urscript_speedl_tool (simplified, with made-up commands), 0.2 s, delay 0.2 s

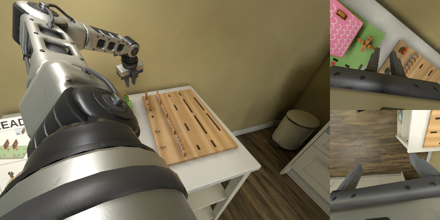R 305 172 113, 0 100 0, -44 0 90, 110. L -173 360 659, -17 93 33, 78 -8 62, 24. Base. Head 64 39. Camera 520, 0 63 78, 100 0 0

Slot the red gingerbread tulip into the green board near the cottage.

right: speedl(in_tool([0.000, 0.000, 0.000, 0.00, 0.00, 0.00]), a=5)
right: rq_move(0)
left: speedl(in_tool([0.014, 0.076, 0.035, -0.18, 0.17, 0.67]), a=5)
left: rq_move(198)
set_base([0.000, 0.000, 0.00])
set_head([0.00, 0.00])
